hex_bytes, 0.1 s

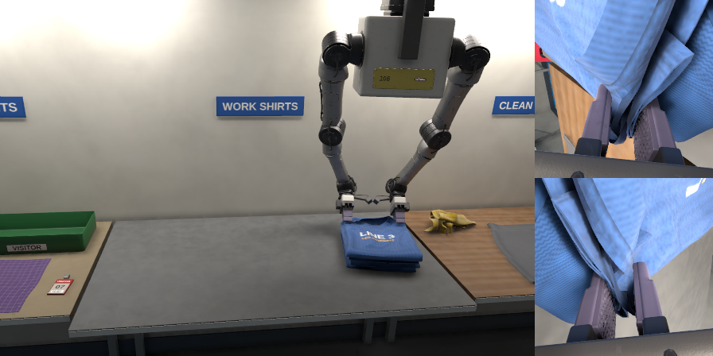R 374 860 1786, -3 67 -74, -2 -74 -67, 18. L 603 858 1773, -4 66 -75, 4 75 66, 22. Base. Camera 944, 1 35 94, 100 -2 0

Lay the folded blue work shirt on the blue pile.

7FA8218088008008009207FA7E080480080080092B800800800
